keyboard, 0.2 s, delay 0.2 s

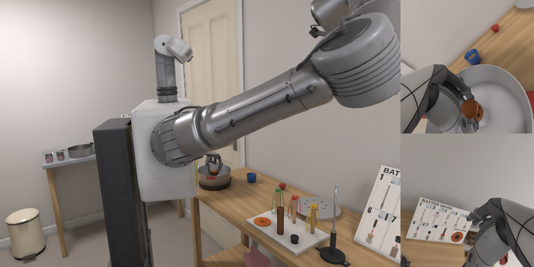R 424 72 718, 0 100 0, 100 0 8, 104, tips 9 -10 133, 25 112 135, 7 113 135, -11 113 131. L 51 560 1488, 0 100 0, -94 0 -34, 32, tips 14 -25 134, 26 -72 135, 6 -73 135, -11 -47 60. Base. Camera 643, -1 22 98, 100 5 0

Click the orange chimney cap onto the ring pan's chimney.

L> f3 x15
